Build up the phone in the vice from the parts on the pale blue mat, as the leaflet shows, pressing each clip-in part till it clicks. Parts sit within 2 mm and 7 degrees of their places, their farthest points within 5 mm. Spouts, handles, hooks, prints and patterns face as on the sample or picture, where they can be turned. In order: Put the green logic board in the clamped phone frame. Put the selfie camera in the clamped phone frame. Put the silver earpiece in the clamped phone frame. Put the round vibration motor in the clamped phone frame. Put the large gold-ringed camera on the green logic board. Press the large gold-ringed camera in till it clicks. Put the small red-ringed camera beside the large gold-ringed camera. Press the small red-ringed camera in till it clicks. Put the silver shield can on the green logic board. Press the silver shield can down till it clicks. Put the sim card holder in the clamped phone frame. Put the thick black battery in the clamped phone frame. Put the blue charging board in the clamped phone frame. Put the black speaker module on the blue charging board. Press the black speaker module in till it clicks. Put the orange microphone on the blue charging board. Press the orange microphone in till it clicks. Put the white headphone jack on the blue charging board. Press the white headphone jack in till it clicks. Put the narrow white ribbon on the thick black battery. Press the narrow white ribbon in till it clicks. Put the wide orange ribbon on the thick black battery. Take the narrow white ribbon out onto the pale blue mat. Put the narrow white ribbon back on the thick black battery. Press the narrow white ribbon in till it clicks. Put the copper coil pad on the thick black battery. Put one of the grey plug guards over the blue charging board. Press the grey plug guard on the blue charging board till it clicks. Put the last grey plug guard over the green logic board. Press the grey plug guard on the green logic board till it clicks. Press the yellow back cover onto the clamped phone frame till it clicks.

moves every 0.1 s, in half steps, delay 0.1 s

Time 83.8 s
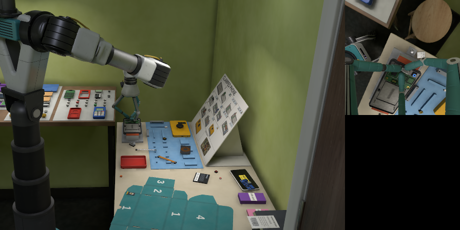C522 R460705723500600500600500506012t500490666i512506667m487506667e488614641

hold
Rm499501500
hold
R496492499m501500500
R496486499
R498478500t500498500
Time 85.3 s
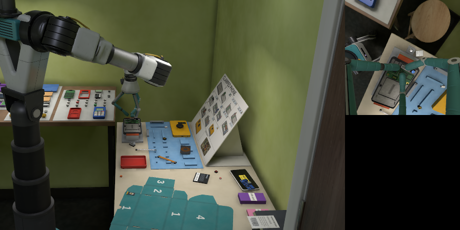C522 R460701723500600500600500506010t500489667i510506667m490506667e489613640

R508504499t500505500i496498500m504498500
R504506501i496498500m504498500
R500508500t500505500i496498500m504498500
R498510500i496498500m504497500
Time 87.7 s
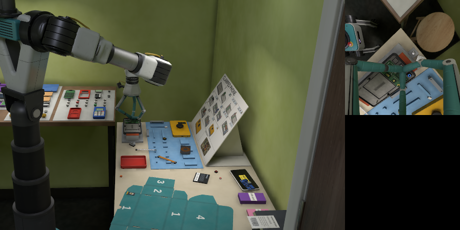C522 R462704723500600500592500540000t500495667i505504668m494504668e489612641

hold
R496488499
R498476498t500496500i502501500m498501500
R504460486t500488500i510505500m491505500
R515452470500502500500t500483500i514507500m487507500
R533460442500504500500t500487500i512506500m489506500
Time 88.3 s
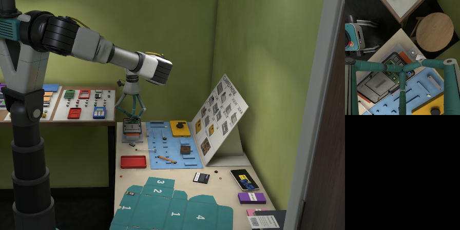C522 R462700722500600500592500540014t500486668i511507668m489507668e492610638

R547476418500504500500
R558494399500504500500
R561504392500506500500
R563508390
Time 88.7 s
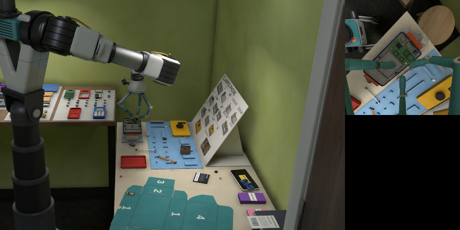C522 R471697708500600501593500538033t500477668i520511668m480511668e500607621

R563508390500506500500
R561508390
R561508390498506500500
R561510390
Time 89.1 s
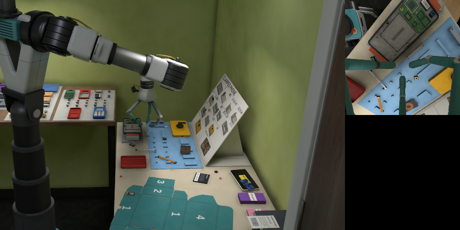C522 R483698688500600501594499535033t500477668i520511668m480512668e505603601

R563508392498506500500
R563508390
R563508390500506500500
R563508390
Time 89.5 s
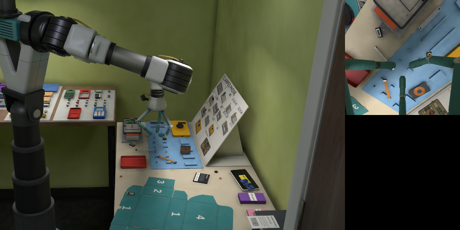C522 R495701668500600501595499532033t500477668i520511668m480512668e505598582

R563508390500506500500
R565508390
R563508390500506500500
R563510390500506500500
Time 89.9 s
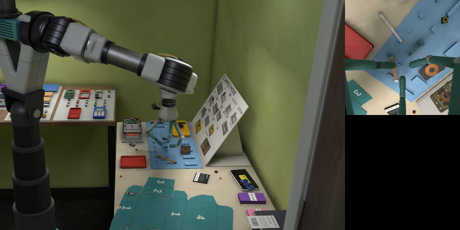C522 R507703648500600501596500529033t500477668i520511668m480512668e503591565

R563508392
R567508393500504500500
R572508398500506500500
R581508405
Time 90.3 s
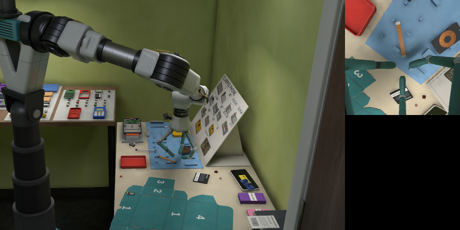C522 R519705628500600501597500526033t500477668i520511668m480512668e499584554

R588508412498506498500
R597506420
R602506428500504500500
R607504445500504500500
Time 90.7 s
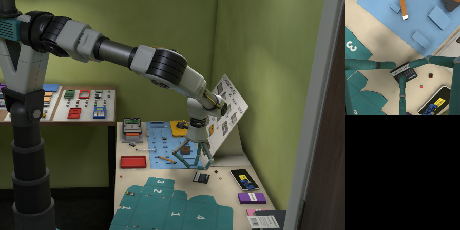C522 R536707613500600500597500523033t500477668i520511668m480512668e498581550

R604506465
R583512500500502498500
R557518527
R527522532e514534545
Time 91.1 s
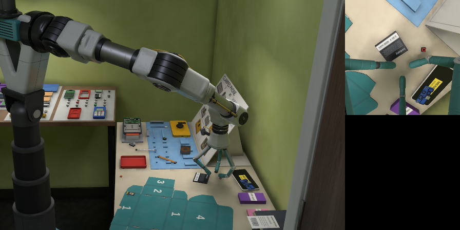C522 R553709608499600501598501521034t500477668i520511668m480512668e500587556

R511522520e511524534
R501514506
hold
hold
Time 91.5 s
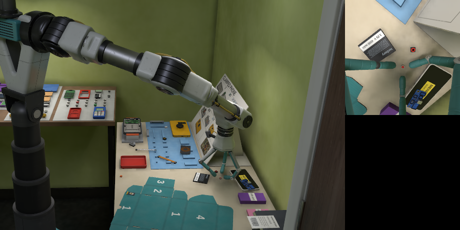C522 R556713611500600501598500521034t500477668i520511668m480512668e501590560

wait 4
R496496501
hold
hold
R498498500t500505500i495498500m504497500
R500502500
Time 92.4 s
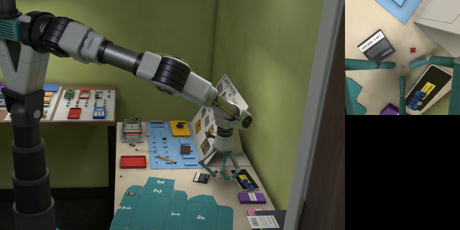C522 R556713612500600501598500521031t500478668i519511668m481511668e501590560

R502508500t500505500i495497500m505497500
R502512500t500503498i497498498m504498498
R500512498t500510494i489493493m511494493
R498508498t500502499i497498499m503499499
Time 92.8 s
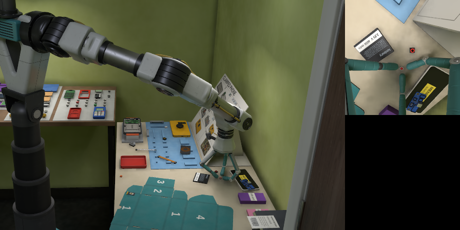C522 R557715612500600501598500521014t500486665i512507665m489506665e501591561

R496502499t500506498i493496497m507496497
Rt500496504i505503504m495503504
hold
hold
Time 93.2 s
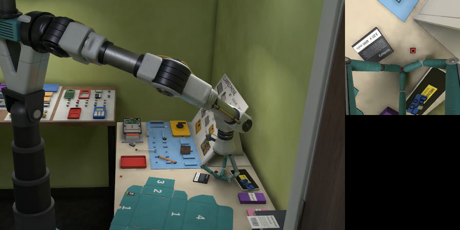C522 R557716612500600501598500521014t500486667i512506667m489507666e501592562

Rt500498501
Rt500502500i497499500m502499500
Rt500504500i496498500m504498500
R498494500i496498500m504498500
Rt500504500i496497500m504498500
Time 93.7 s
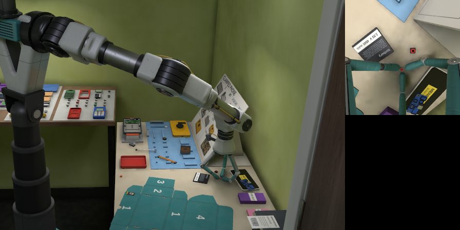C522 R557716612500600501598500521010t500489667i510506667m490506667e501591562

Rt500504500i496497500m504497500
R496496499t500504500i496498500m504497500
Rt500500499i499500499m501499499
Rt500501498i497498497m503498497
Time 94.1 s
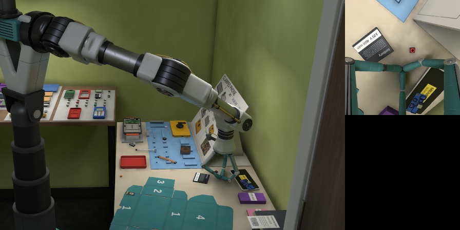C522 R557715612500600501598500521004t500492667i507504668m492504668e501591561

R496498499
R496486499t500503499i496498498m503498498
R494474497t500503500
R486462484i497498499
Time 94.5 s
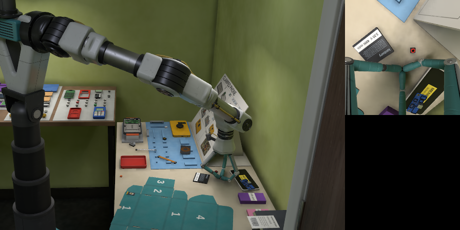C522 R557714611500600501598500521004t500492666i507504667m493504667e501590561

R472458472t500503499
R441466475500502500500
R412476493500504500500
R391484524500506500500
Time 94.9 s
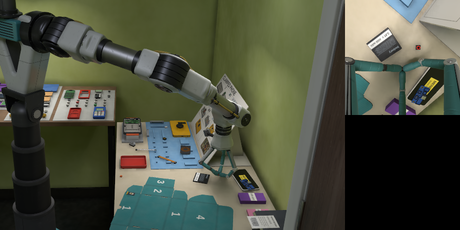C522 R551709608501600501598499520003t500492667i507504667m493504667e499583553

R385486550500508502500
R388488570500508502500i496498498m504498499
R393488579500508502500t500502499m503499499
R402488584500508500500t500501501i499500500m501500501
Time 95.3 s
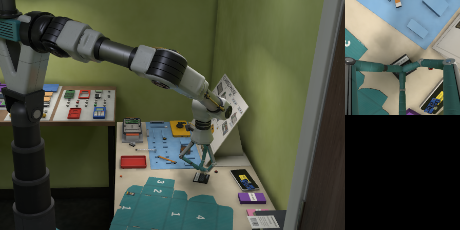C522 R531707617500600501599499516000t500493666i505503667m495503666e498582551

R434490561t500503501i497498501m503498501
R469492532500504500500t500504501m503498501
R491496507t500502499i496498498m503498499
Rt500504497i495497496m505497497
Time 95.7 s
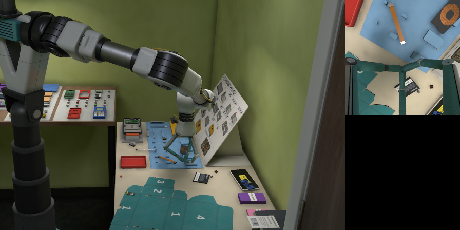C522 R521705626501600500599499512000t500494669i505503669m495503669e499584554

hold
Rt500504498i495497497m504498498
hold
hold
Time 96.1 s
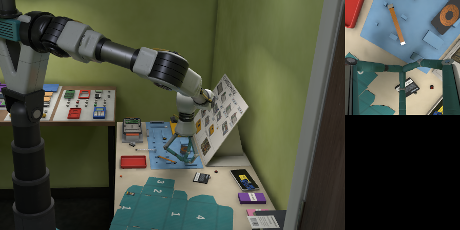C522 R521705626500600501599500512000t500495668i505503668m495503668e499584554

R505496495t500503498i496498497
R514498490t500496499i502501499m498501499
R531498480t500487500i511506500m489506500
R547500471t500483500i515509499m485509500
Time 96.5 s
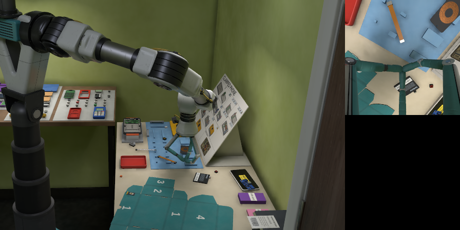C522 R524706625500600500599500512007t500489667i508504668m492505667e499584554

R565502457i512507500
R580504449
R589504445
R590504443
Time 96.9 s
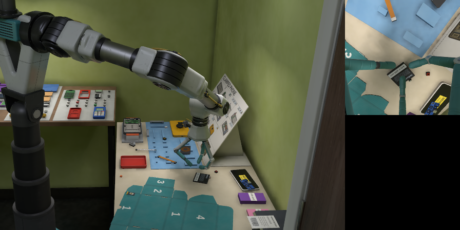C522 R537707616500600500599500512034t500477667i520511667m480512668e499583553

R578504449500500498500
R565506459
R542508474
R525510483
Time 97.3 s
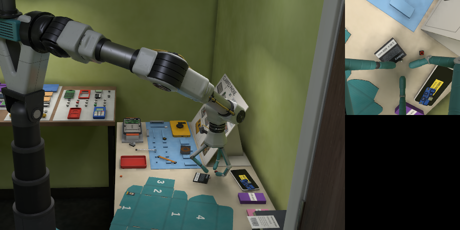C522 R550708609500600501599500512034t500477667i520511667m480512668e499585554

hold
hold
hold
hold
R491496493t500501500i499500500m501499500
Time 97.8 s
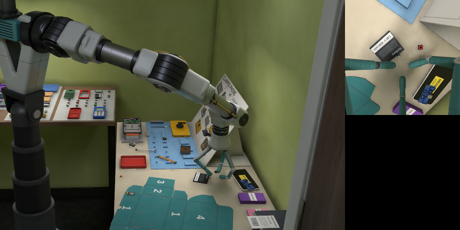C522 R552709607501600501599499512034t500477667i520511667m480512668e499585554

R484496483
R470496469
R459496464
R456496471505500505500
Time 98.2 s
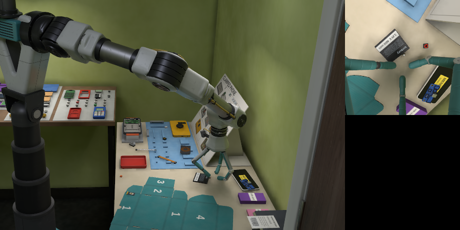C522 R548709603501600501599499512032t500478667i519511667m481511667e497582550

R456496485511500510500
R462498498522500517500
R469500507527500522500
R480498515527500520500
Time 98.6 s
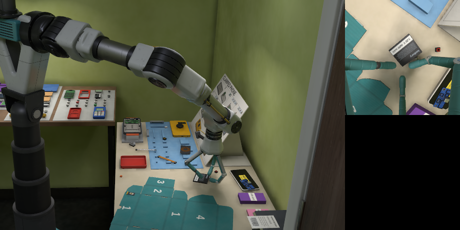C522 R540709602492599511599507513032t500478667i519511667m481511667e496579547

R488496527522500515500
R500498540
R513498550
R516504545502500500500
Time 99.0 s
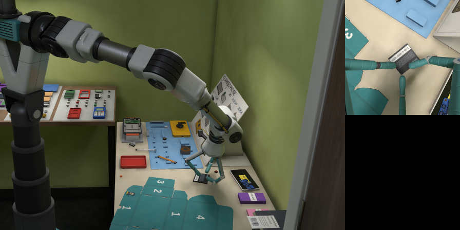C522 R540709609485597521598513513032t500478667i519511667m481511667e497583549

R512508528
R504508513
hold
hold
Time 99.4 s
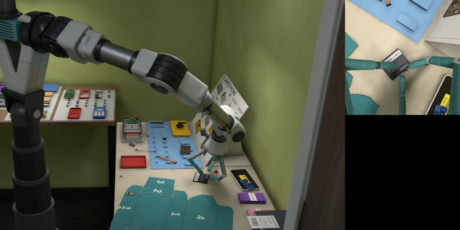C522 R542711613485597521598513513032t500478667i519511667m481511667e498586552

R498496500
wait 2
R496502499
R496508499
R490512500
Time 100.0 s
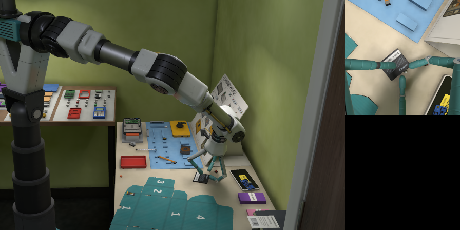C522 R542712613485597521598513513032t500478667i519511667m481511667e498586552

R486508502
R479504505
R475500504
R471498506
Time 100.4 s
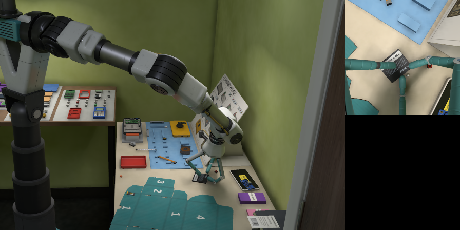C522 R539713614485597521598512513031t500478667i519511667m482511667e498586551

R471498506m499501501
R473498506m498501501
R479498505
R485498504
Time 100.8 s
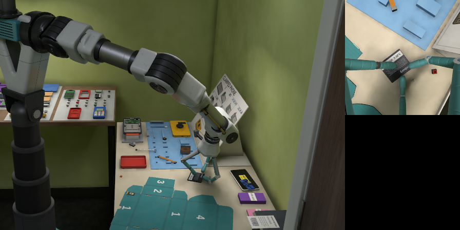C522 R535713615485597521598512514032t500478667i519511667m481511667e497585550

Rm498500502
hold
hold
R500494500
R502490498
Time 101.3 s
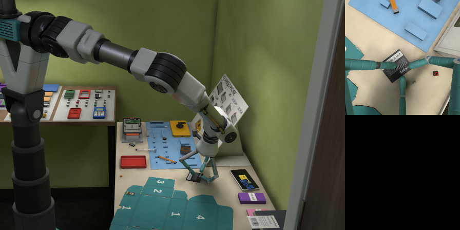C522 R535713615485597521598512513032t500478667i519511667m481511667e497585550

R502480498m498500502
R502470498
R500470500m501500499
R500476500
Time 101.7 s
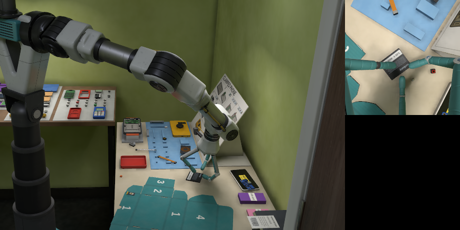C522 R536709615485597521598512513033t500478667i519511667m479511669e497583549

R498486500
hold
hold
hold
R506498501t500501500
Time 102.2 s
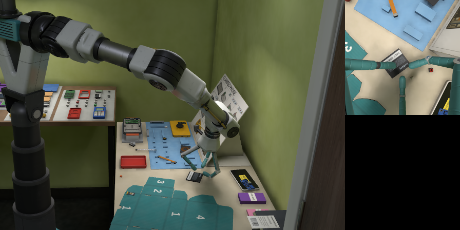C522 R536708615485597521598512513032t500478667i519511667m480511668e497582549

R516500500t500507497i492495496m508495496
R534504501t500502500i498499500m502499500
R542508500t500504498i495497498m505497498
R538512502t500512494i487492493m514492493
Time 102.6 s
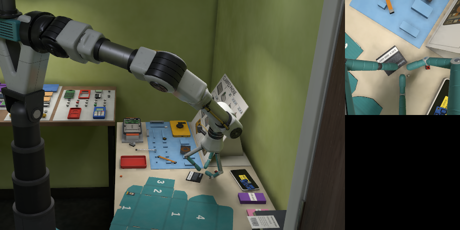C522 R541709615485597521598513514023t500482666i515509666m484509666e498585551

R524512502500500500500t500502499i497498499m503498499
R510508501t500495504i506503504m495503504
hold
R498498500
